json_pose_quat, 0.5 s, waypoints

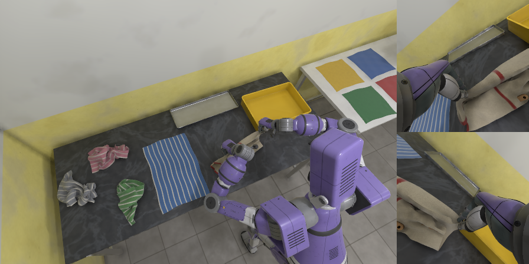R 558 -87 135, -2 0 -100, 98 21 -2, 0, tips 13 38 125, 22 52 126, 3 52 127, -12 47 121. L 501 171 162, -1 -1 -100, -98 -21 2, 0, tips 14 -38 125, 17 -50 125, 5 -49 125, -12 -47 122. Base. Camera 98 532 1308, 45 -19 -87, -38 -92 0
{"right": {"position": [0.558, -0.087, 0.135], "rotation": [0.006, -0.628, -0.778, 0.007], "gripper": 0.000, "thumb": [0.013, 0.038, 0.125], "index": [0.022, 0.052, 0.126], "middle": [0.003, 0.052, 0.127], "ring": [-0.012, 0.047, 0.121]}, "left": {"position": [0.501, 0.171, 0.162], "rotation": [0.007, 0.778, -0.628, -0.004], "gripper": 0.000, "thumb": [0.014, -0.038, 0.125], "index": [0.017, -0.050, 0.125], "middle": [0.005, -0.049, 0.125], "ring": [-0.012, -0.047, 0.122]}, "base": [0.000, 0.000, 0.000]}

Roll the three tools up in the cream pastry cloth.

{"right": {"position": [0.509, -0.093, 0.122], "rotation": [0.022, -0.629, -0.777, 0.030], "thumb": [0.020, 0.080, 0.103], "index": [0.018, 0.027, 0.113], "middle": [0.005, 0.037, 0.119], "ring": [-0.012, 0.048, 0.122]}, "left": {"position": [0.449, 0.169, 0.140], "rotation": [0.025, 0.776, -0.630, -0.022], "thumb": [0.018, -0.062, 0.115], "index": [0.019, -0.036, 0.119], "middle": [0.004, -0.045, 0.122], "ring": [-0.012, -0.048, 0.122]}}
